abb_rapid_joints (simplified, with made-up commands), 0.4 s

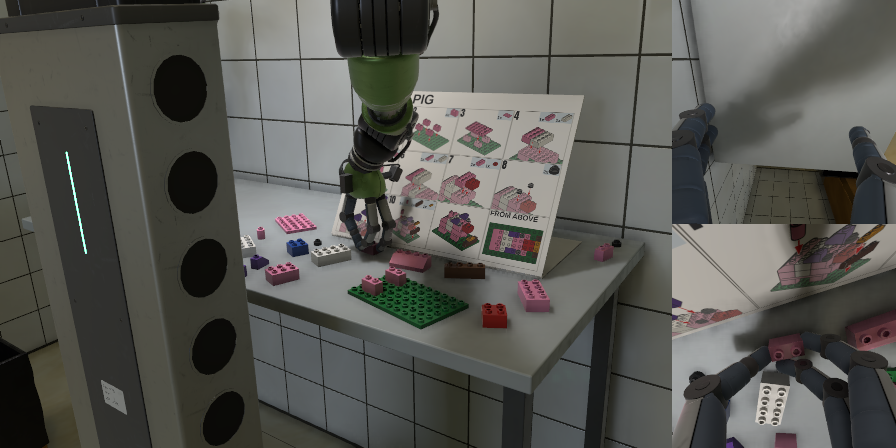R joints -33 -8 75 39 -45 112, 339 4 761, 0 -2 -100, -21 -98 2, 13, tips 0 -19 144, 12 24 146, -12 -2 143. L joints 41 32 53 -28 -115 -46, 443 593 942, 0 0 -100, -100 0 0, 126, tips 0 75 145, 12 -74 147, -12 -74 147. Torso joints 786. Base. Camera -496 -613 1138, 74 60 -31, 62 -78 -6
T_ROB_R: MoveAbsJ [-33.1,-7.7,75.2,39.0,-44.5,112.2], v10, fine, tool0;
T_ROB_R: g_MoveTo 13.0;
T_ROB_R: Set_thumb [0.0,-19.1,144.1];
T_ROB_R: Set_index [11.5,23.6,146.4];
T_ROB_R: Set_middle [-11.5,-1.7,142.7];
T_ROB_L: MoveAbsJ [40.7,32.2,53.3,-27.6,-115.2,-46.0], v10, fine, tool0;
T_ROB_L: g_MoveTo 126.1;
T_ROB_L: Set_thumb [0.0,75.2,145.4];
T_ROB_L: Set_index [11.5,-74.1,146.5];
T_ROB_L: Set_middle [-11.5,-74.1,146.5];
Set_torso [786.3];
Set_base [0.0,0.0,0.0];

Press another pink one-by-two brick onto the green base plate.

T_ROB_R: MoveAbsJ [-35.2,-12.3,84.9,34.9,-47.1,119.3], v100, fine, tool0;
T_ROB_R: g_MoveTo 0.0;
T_ROB_R: Set_thumb [0.0,-11.1,141.1];
T_ROB_R: Set_index [11.5,11.3,142.8];
T_ROB_R: Set_middle [-11.5,-1.4,142.0];
T_ROB_L: MoveAbsJ [40.7,32.1,53.4,-27.6,-115.3,-46.0], v10, fine, tool0;
Set_base [0.0,0.1,0.0];
